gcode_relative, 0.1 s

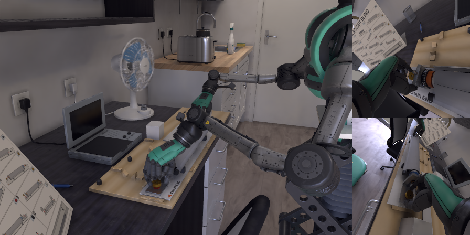R 508 -225 45, 2 9 -100, 19 98 9, 20, tips 15 22 125, 15 71 125, 6 43 74, -10 41 66, -22 40 58. L 500 297 45, 6 6 -100, -77 -64 -9, 20, tips 15 -23 124, 15 -72 125, 6 -44 74, -10 -41 65, -21 -39 59. Base. Camera 182 1004 511, 33 -89 -33, -94 -35 0

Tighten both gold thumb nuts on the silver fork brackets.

T1 G91 G1 X0.0 Y0.0 Z0.0 A0.0 B0.0 C0.0 S20.4
T2 G91 G1 X0.0 Y0.0 Z0.0 A0.0 B0.0 C0.0 S19.8
